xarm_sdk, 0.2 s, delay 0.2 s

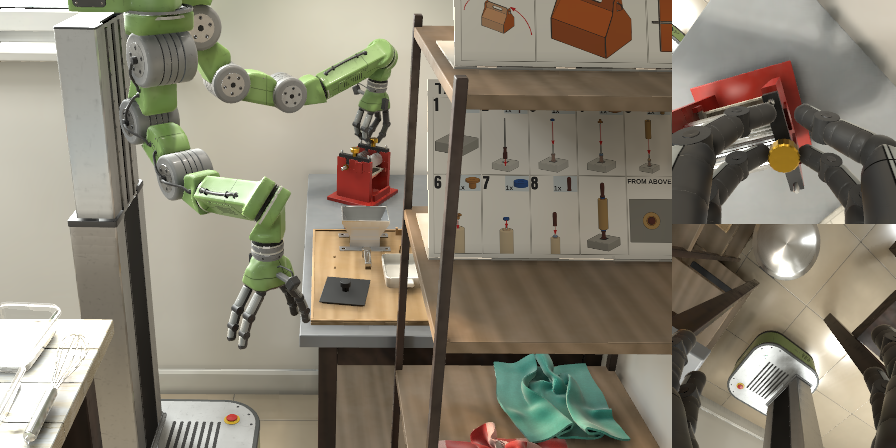R 315 -493 87, 0 0 -100, -76 -65 0, 126, tips 18 -74 147, 18 74 147, -18 74 147, -18 -74 147. L 542 464 169, -10 10 -99, 74 67 -1, 13, tips 18 15 146, 18 -14 146, -18 -18 147, -18 19 147. Base. Camera 429 -1801 869, 1 92 -40, 100 0 2
right.set_servo_cartesian([315.4, -492.5, 87.3, 180.0, -0.3, -49.5])
right.set_gripper_position(850)
right.move_thumb(18.4, -73.9, 146.7)
right.move_index(18.4, 73.7, 146.7)
right.move_middle(-18.4, 73.7, 146.7)
right.move_ring(-18.4, -73.7, 146.7)
left.set_servo_cartesian([542.2, 463.7, 168.9, -179.4, -8.0, 131.8])
left.set_gripper_position(86)
left.move_thumb(18.4, 14.8, 145.7)
left.move_index(18.4, -13.9, 145.6)
left.move_middle(-18.4, -18.4, 147.2)
left.move_ring(-18.4, 19.3, 147.3)
base.move(0.0, 0.0, 0.0)

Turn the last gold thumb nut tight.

right.set_servo_cartesian([315.1, -492.4, 87.2, 180.0, -0.2, -49.5])
right.move_index(18.4, 73.6, 146.7)
right.move_middle(-18.4, 73.6, 146.7)
right.move_ring(-18.4, -73.6, 146.7)
left.set_servo_cartesian([542.2, 464.1, 168.7, -179.4, -8.0, 131.8])
left.set_gripper_position(0)
left.move_thumb(18.4, 10.7, 142.8)
left.move_index(18.4, -6.2, 141.4)
left.move_middle(-18.4, -1.3, 139.9)
left.move_ring(-18.4, 1.9, 140.1)
base.move(0.1, -0.2, 0.0)
